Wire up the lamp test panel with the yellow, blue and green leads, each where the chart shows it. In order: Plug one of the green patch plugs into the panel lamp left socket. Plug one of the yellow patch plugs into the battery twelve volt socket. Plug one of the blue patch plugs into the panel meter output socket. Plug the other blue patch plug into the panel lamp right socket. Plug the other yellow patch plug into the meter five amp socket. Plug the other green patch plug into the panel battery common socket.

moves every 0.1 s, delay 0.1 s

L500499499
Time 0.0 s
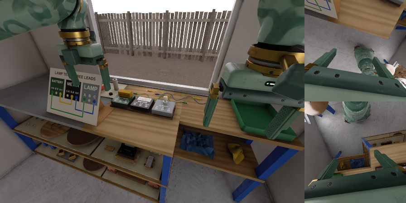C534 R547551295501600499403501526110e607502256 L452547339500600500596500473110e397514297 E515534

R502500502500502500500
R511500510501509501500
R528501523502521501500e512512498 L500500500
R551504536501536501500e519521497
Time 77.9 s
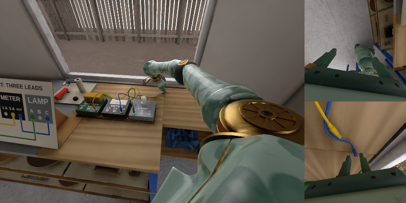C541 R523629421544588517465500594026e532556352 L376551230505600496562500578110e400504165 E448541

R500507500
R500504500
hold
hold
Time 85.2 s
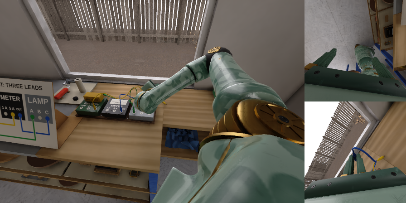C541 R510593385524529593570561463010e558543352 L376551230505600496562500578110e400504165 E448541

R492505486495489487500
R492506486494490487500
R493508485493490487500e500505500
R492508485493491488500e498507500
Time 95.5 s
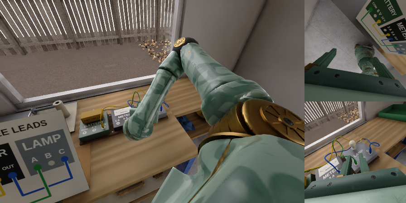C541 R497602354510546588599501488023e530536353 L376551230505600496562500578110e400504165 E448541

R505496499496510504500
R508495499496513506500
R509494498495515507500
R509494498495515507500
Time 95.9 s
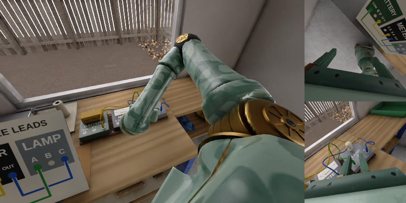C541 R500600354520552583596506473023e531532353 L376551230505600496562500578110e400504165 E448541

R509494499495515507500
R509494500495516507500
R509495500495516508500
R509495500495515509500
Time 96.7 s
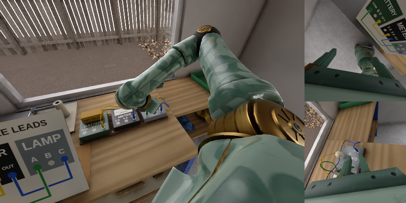C541 R507596354539570559570519431023e545528352 L376551230505600496562500578110e400504165 E448541

R507495502497514510500
R507495504497514510500
R507496504498515511500
R507496504498515511500
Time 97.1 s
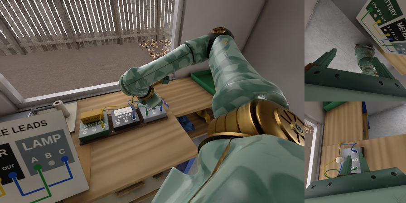C541 R510594356539579547550525417023e555530352 L376551230505600496562500578110e400504165 E448541

R506496505499514511500
R506496506499514511500
R507496506499514511500
R507496506500514511500
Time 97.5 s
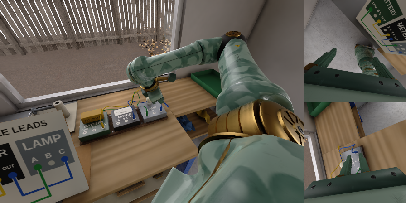C541 R513592358535586537525529408023e564532350 L376551230505600496562500578110e400504165 E448541

R506496507501514511500
R505496508501514511500
R506497509501515511503
R506497509502514510500
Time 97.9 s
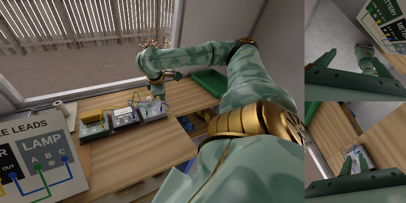C541 R515591361527592530500531405023e573536347 L376551230505600496562500578110e400504165 E448541

R506497509503514510500
R506497510503515510500
R506497511503515509500
R505498511503515509500
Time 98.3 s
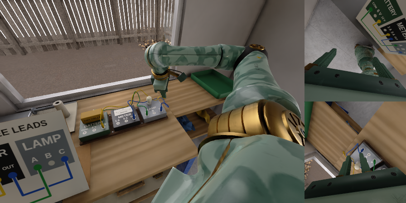C541 R518590366518594528470533410026e581540343 L376551230505600496562500578110e400504165 E448541

R505498511504515508500
R506498511504515508500
R506499512504515508500
R506499512503516507500
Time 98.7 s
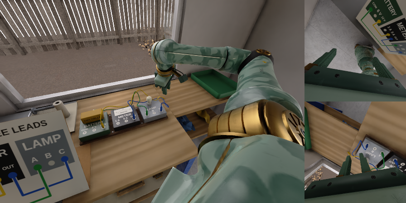C541 R520589370513595530450532420026e584542341 L376551230505600496562500578110e400504165 E448541

R506499512503516506500
R506500513504516506500
R506500513504517506500
R506500513503517505500
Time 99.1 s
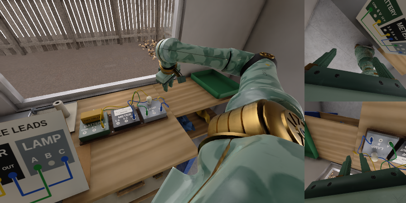C541 R522589376511594532429530437026e586544340 L376551230505600496562500578110e400504165 E448541

R505501512502517504500
R505502512502518504500
R505502512501518504500
R505503512501517504500
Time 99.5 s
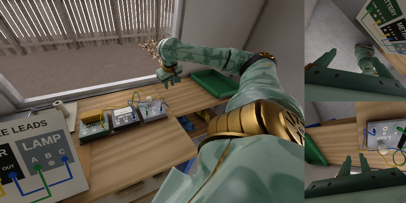C541 R525590382513594532413526459026e585544340 L376551230505600496562500578110e400504165 E448541

R505503512500517504500
R504504511499518503500
R504504511499518503500
R503505511498518504500
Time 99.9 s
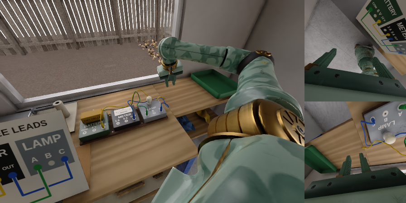C541 R526591387516595528404521484026e583542342 L376551230505600496562500578110e400504165 E448541

R503505510497517504500
R502506509497517504500
R502506509497517504500
R501506509496516504500
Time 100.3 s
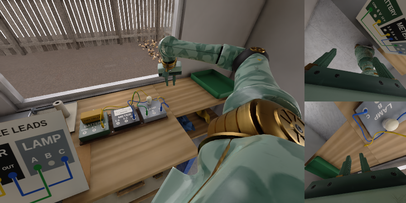C541 R528594392518597519402516510026e580541344 L376551230505600496562500578110e400504165 E448541

R500507508495516505500
R500508507495516506500e492494504 Le500500501
R499507507495515506500
R499507508494515506500
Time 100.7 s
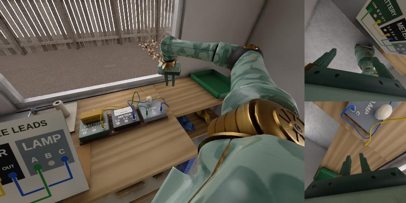C541 R528598395514599508406511534026e576539345 L376551230505600496562500578110e400504165 E448541

R499509507494515507500
R498510506494515507500
R497510506494515508500
R496510506494514509500
